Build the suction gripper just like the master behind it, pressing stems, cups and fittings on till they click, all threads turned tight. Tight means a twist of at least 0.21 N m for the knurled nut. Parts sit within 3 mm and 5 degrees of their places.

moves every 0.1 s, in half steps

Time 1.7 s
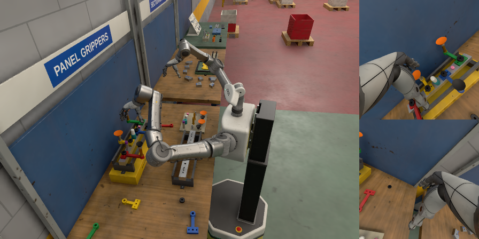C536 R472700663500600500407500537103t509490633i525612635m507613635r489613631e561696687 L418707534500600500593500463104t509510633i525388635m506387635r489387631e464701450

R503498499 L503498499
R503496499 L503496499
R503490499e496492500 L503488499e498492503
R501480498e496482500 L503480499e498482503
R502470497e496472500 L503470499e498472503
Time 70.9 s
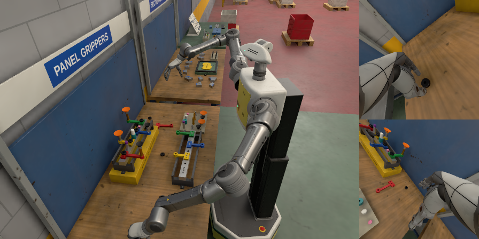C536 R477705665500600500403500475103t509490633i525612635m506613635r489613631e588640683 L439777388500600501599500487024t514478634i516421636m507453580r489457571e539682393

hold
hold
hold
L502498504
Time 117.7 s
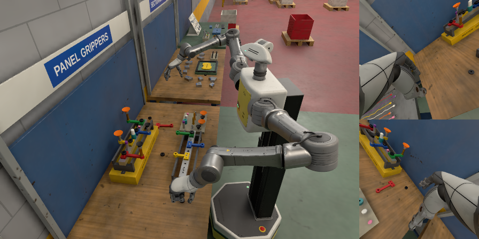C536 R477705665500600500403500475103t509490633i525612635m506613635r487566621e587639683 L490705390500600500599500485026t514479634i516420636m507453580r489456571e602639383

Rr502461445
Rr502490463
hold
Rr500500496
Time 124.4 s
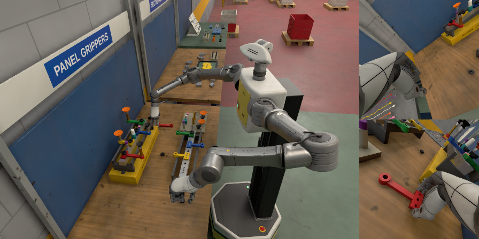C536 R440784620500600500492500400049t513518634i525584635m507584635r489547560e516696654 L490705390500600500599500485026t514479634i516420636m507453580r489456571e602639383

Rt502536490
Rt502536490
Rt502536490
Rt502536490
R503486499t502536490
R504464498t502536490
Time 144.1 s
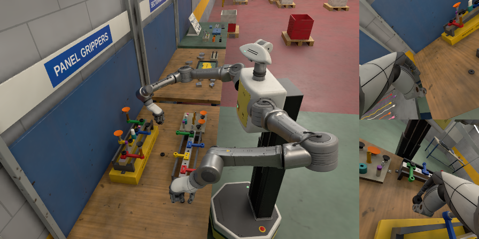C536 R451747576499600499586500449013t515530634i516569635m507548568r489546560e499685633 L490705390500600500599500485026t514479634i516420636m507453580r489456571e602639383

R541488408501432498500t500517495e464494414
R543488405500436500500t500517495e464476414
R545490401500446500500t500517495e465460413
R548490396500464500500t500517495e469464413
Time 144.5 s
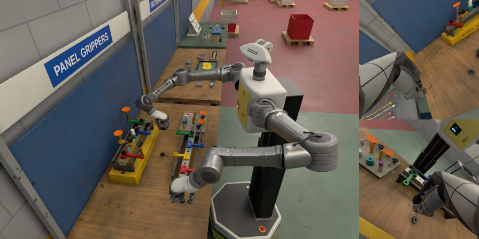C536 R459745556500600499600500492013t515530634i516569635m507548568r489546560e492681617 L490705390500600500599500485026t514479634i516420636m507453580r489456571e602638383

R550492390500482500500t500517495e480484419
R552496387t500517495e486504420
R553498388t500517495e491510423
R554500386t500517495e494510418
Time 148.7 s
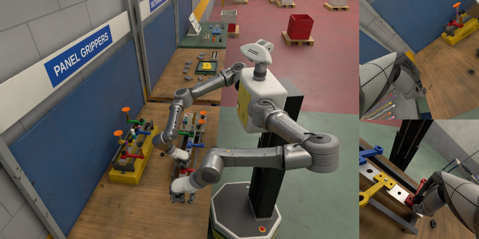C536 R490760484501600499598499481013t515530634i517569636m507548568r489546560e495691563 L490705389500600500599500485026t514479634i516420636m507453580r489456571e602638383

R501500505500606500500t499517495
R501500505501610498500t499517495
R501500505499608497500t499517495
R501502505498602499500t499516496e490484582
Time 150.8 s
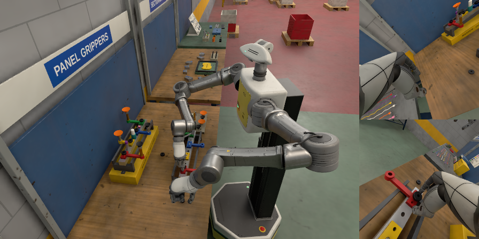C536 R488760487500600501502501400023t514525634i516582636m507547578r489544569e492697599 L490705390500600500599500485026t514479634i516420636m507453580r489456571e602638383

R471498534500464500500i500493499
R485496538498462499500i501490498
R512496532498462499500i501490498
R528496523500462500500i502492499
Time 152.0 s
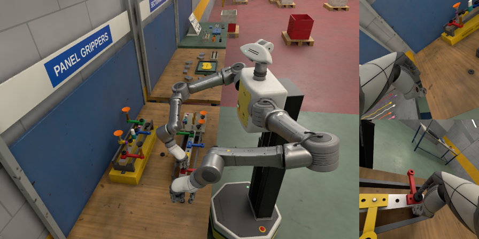C536 R487760485500600500574500433023t514525634i516582636m507547580r489544570e491691580 L490705390500600500599500485026t514479634i516420636m507453580r489456571e602638383

R455498502502464501500i499495499
R468498516502464501500i500494499
R488496528500462500500i501494500e507494465
R508498535500462500500e502490480
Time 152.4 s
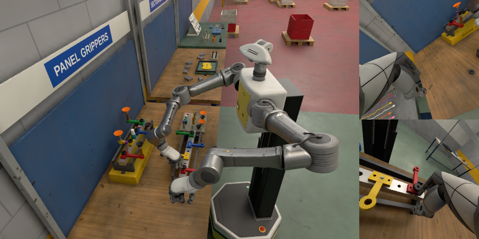C536 R479760486500600500589500454020t514525634i515576635m507547579r489544570e492690571 L490705389500600500599500485026t514479634i516420636m507453580r489456571e602638383

R528500532502462501500i501498500e503496488
R536500521502462501500i500503501e505500480 L504496505
R540500502502462501500i500506501
R537500484502464501500i499507501
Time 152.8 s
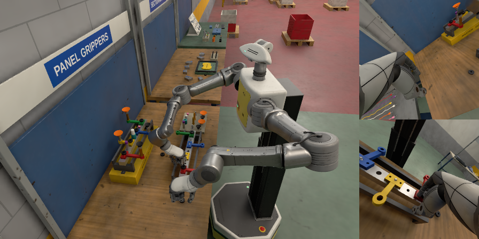C536 R484760491500600500598500480018t514525634i517572635m507547580r489544570e493689568 L490705390500600500599500485026t514479634i516420636m507453580r489456571e602638383

R525500464500466500500i499506500
R512500451500472500500i499507501
R494500450500484500500e535484400
R475500463i499498500e535474412
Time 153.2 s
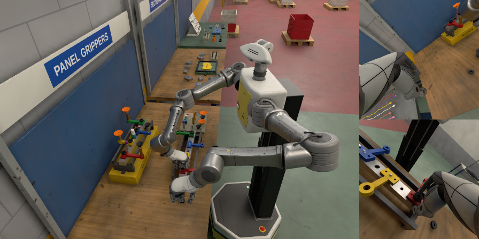C536 R487760482501600501600499500023t514525634i516582636m507547580r489544570e498688553 L490705390500600500599500485026t514479634i516420636m507453580r489456571e602638383

R463498483501500503500i500496499
R464498507i500494499
R475496532i501494499
R489496547i501493500
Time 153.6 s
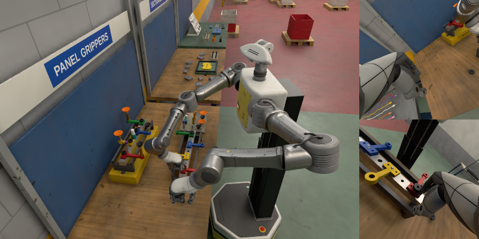C536 R480760480501600501600499500021t514525634i515578635m507547579r489544570e501686546 L490706389500600500599500485026t514479634i516420636m507453580r489456571e602638383

R509500556i501496500
R531500546i501502501
R545500526i500506501e483500541
R547500499i500508501e496498511
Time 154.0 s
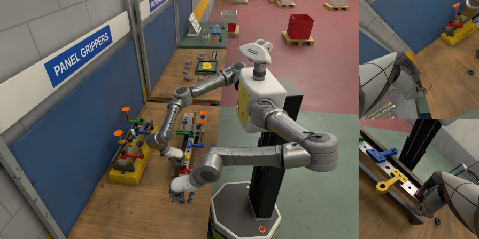C536 R483760489500600501600500500018t514525634i517572635m507547580r489544570e495686559 L490705391500600500599500485026t514479634i516420636m507453580r489456571e602638383

R534498473i499506501e510502475
R515498458e522504450
R494498455i498502500e531502435
R474500464i499497499e537502429
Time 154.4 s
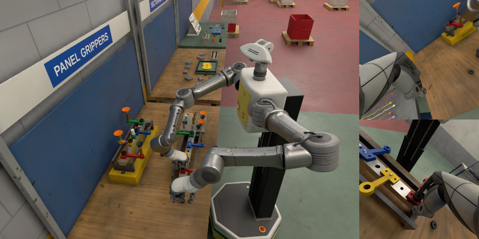C536 R487760482500600501600500500023t514525634i516583636m507547580r489544570e498686552 L490705390500600500599500485026t514479634i516420636m507453580r489456571e602638383

R463500483i500495499e534500437
R465498508i500494499e521500459
R475496532499500502500i501494499e498500503
R492498546i501496500e479500541
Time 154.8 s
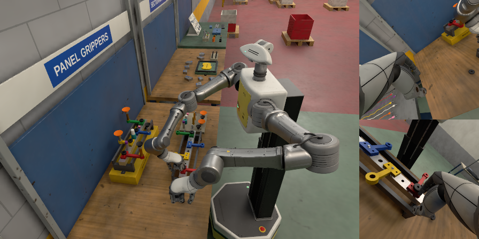C536 R480760481501600501600499500020t514525634i515576635m507547579r489544570e501686546 L490705389500600500599500485026t514479634i516420636m507453580r489456571e602638383

R511500553
R531500543
R544500523i500507501
R547500499i499508501
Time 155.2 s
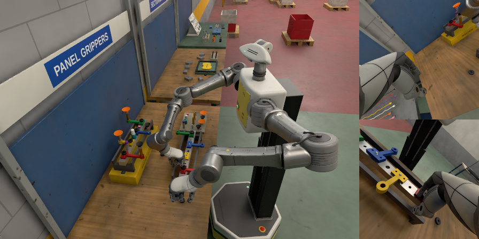C536 R483761489500600501600500500018t514525634i517572635m507547580r489544570e495686559 L490705390500600500599500485026t514479634i516420636m507453580r489456571e602639383

R536500474i499507501
R521498464i499507501
R509498473i498503500
Ri499499500
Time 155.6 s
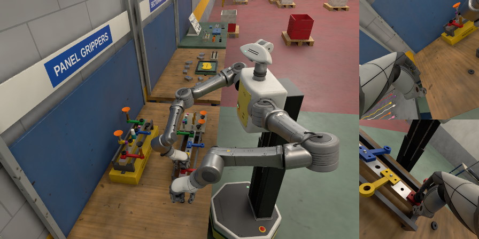C536 R488761483500600501600500500022t514525634i516581636m507547580r489544570e496687555 L490705389500600500599500485026t514479634i516420636m507453580r489456571e602639383

R501498503i499498500
hold
Ri500496500
R502496504i500495500
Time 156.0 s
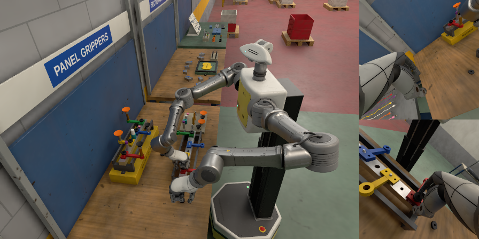C536 R488761483500600501600500500023t514525634i515581636m507547580r489544570e496687555 L490705390500600500599500485026t514479634i516420636m507453580r489456571e602639383

R498496499497500501500
R485496487i501494499
R474496478i501493499
R462498485i501491498
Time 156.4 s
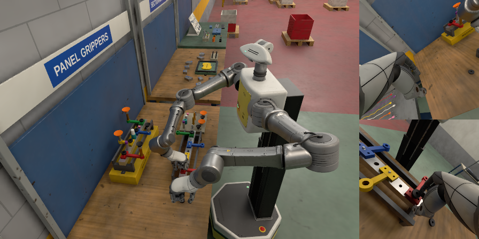C536 R485760480500600500600500500023t514525634i515583636m507547580r489544570e498687550 L490705390500600500599500485026t514479634i516420636m507453580r489456571e602639383

R461498503i502489498
R473500531i502490498e499494497
R488498549i502493499
R510498554
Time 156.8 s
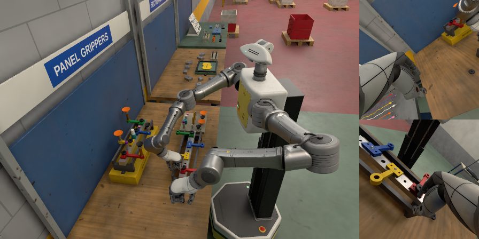C536 R479760483500600500600500500017t514525634i517569634m507547579r489544570e498686550 L490706389500600500599500485026t514479634i516420636m507453580r489456571e602638383

R531500543i500503501
R543500522i500505501
R542498499i499506501
R531498474i499505501r500500501
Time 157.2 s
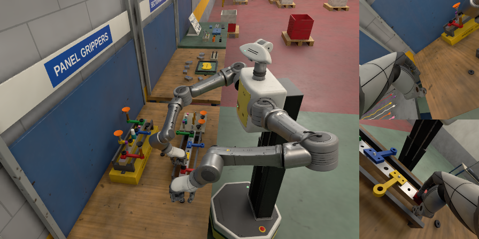C536 R485760489499600500600501500018t514525634i517572635m507547580r489544570e494686561 L490705390500600500599500485026t514479634i516420636m507453580r489456571e602638383

R514498460i499505501
R492498454i498503500
R474498464i498497500
R462498482i499493499
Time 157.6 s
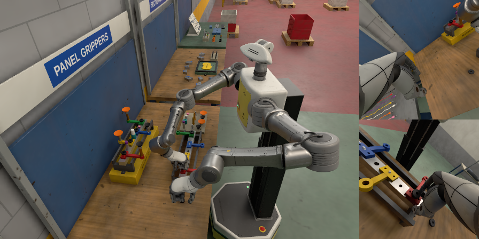C536 R485760480500600500600500500024t514525634i515584636m507547580r489544571e499687550 L490705389500600500599500485026t514479634i516420636m507453580r489456571e602638383

R462498506i500491499
R475498532i501492499e497492501
R491498548
R510498554i501498500
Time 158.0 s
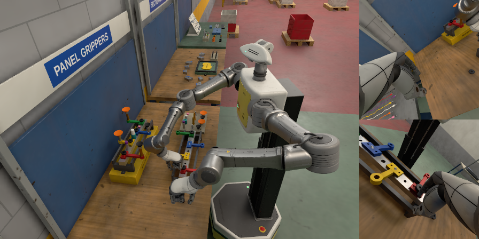C536 R479760483500600500600500500018t514525634i516571634m507547579r489544571e498686550 L490706389500600500599500485026t514479634i516420636m507453580r489456571e602638383

R531500543
R544500523i500505501
R545498498i500506501
R539498472i499504501
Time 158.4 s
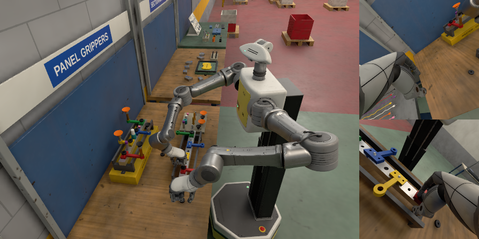C536 R485760489499600500600501500018t514525634i517572635m507547580r489544571e494686561 L490705390500600500599500485026t514479634i516420636m507453580r489456571e602638383

R532498461i499506501
R520496470i498503500e512496468
R508498491
Ri500499500
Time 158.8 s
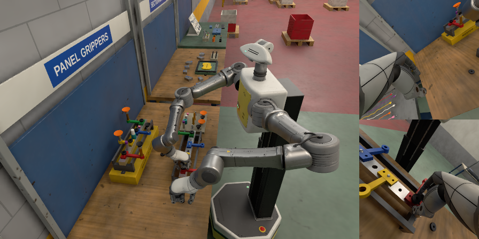C536 R490760483500600500600500500021t514525634i516578636m507547580r489544571e496686556 L490706389500600500599500485026t514479634i516420636m507453580r489456571e602638383

hold
hold
R504498505502500501500
R508498507502494501500
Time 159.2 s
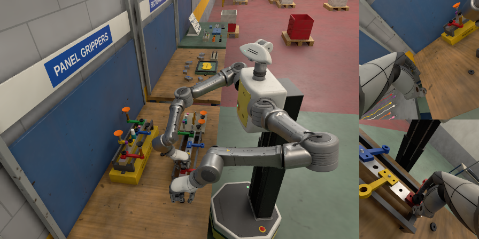C536 R490760484500600500600500500021t514525634i516577636m507547580r489544571e496686556 L490705390500600500599500485026t514479634i516420636m507453580r489456571e602638383

R506498506502464501500
R504498505500432500500m500500501
R503498502501414498500e543496414
R503496502503416499500i500497500
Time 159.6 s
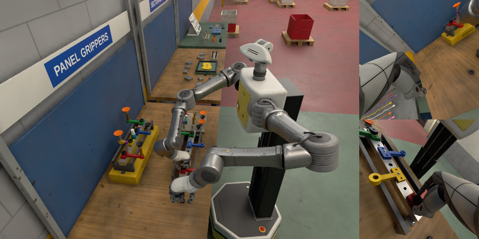C536 R490761484500600500592500539020t514525634i516577636m507547580r489544571e500686547 L490705390500600500599500485026t514479634i516420636m507453580r489456571e602638383

R503496502502444501500t501504501i500494500
Ri500494500
Rt501504500i500494499
Rt501506500i500498500
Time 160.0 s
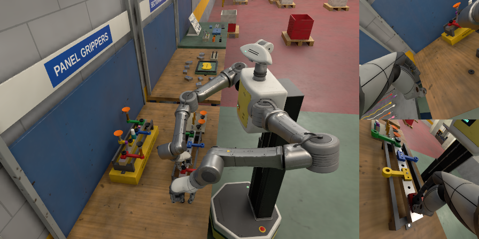C536 R490760484500600501580500560015t515528635i516572636m507547580r489544571e503685542 L490705390500600500599500485026t514479634i516420636m507453580r489456571e602639383

Rt500501499i500498499
Rt501516495i502483495m500500498r500500499
Rt503531488i505467487m500500496r500500497
R502498504500504500500t505541481i508458479
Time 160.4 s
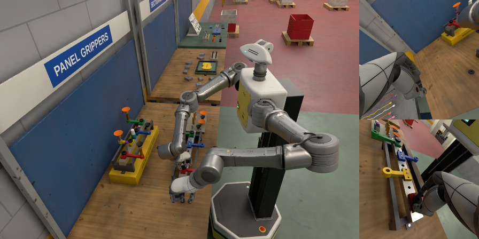C536 R490761484500600501580500560011t515531634i518571635m507547578r489544570e503685542 L490705390500600500599500485026t514479634i516420636m507453580r489456571e602639383

R502496504500528500500t505540482m500500497r500500497
R500498504499554502500t505540482m500500497r500500497e484502528
R501498505499568502500t505540481m500500497r500500497
R502496504497572501500t505540481m500500497r500500497
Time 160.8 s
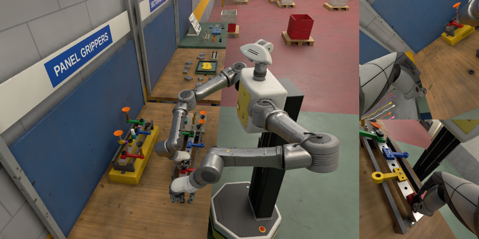C536 R490761484499600501595500532010t515532634i517570635m507547574r489544566e499685548 L490705390500600500599500485026t514479634i516420636m507453580r489456571e602638383

R501496503498572499500t505540481m500500497r500501497e474506561
R502498504498572499500t505540481m500500497r500501497
R502498504500572500500t505540481m500500497r500501497
R502496504497572501500t505540481m500500497e476498574
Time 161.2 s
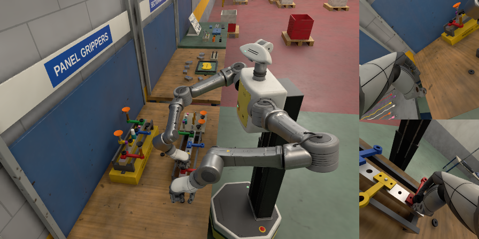C536 R490761484499600502598501481010t516532634i517570635m507547571r489545562e494687563 L490705390500600500599500485026t514479634i516420636m507453580r489456571e602638383

R502496504497572501500t505540481m500501497r500501498
R502496504497572501500t505540481
R502496504497572501500t505540481r500501499e485488565
R502498504497572501500t505540481
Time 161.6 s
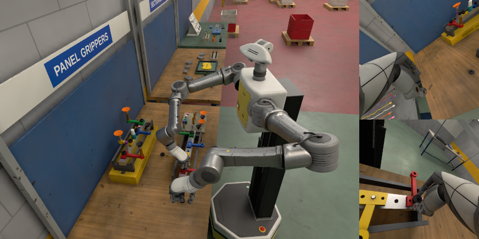C536 R490761484500600501576501435011t515532634i517570635m507548568r489546561e490684578 L490705390500600500599500485026t514479634i516420636m507453580r489456571e602638383

R501498503499572502500t505540481e489466547
R501498503499572502500t505540481
R501498503499572502500t505540481
R502498504497570501500t505540481e498494536
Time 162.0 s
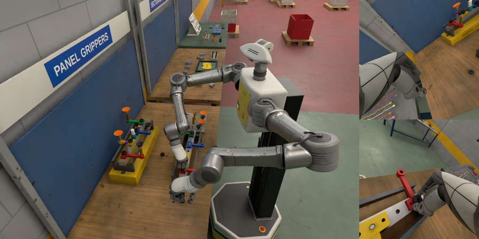C536 R490761484500600502534502406011t515532634i517570635m507548568r489546560e488675587 L490705390500600500599500485026t514479634i516420636m507453580r489456571e602638383

R505498503497570501500t505540481
R505498503497570501500t505540481
R503498502499572502500t505540481
R503496502499572502500t505540481
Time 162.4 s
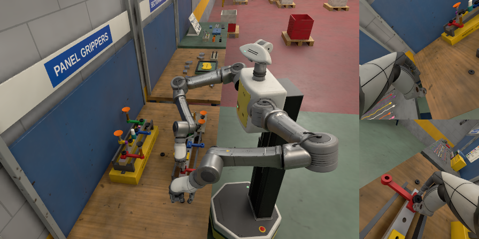C536 R490761484501600501484501401011t516532634i517570635m507548568r489546560e490689595 L490705390500600500599500485026t514479634i516420636m507453580r489456571e602639383

R503496502498572503500t505540481
R503496502499572502500t505540481
R503496502501572503500t505540481
R503496502501570503500t505540481
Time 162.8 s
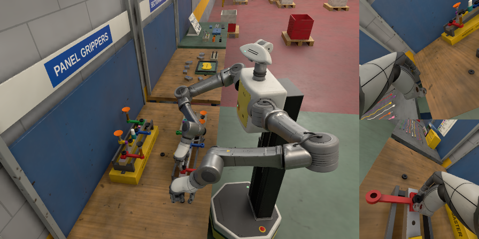C536 R490761484501600500437501422011t515532634i518570635m507548568r489546560e495705593 L490705390500600500599500485026t514479634i516420636m507453580r489456571e602639383

R504496500501560503500t506540481e517536454
R504496500502550501500t506540481
R503496499502544501500t506540481
R502496501502542501500t506540481
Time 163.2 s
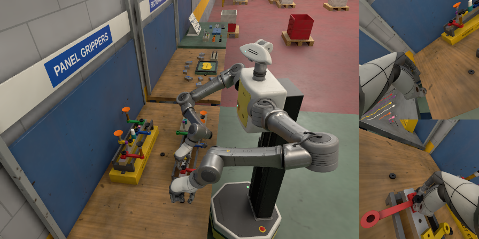C536 R490761484500600500413500451011t515531634i518569635m507548568r489546560e499712586 L490705390500600500599500485026t514479634i516420636m507453580r489456571e602638383

R503496502502542501500t506540481
R503496502502544501500t506540481
R502496501502544501500t506540481e518518453
R503496502502542501500t504532487i503469486
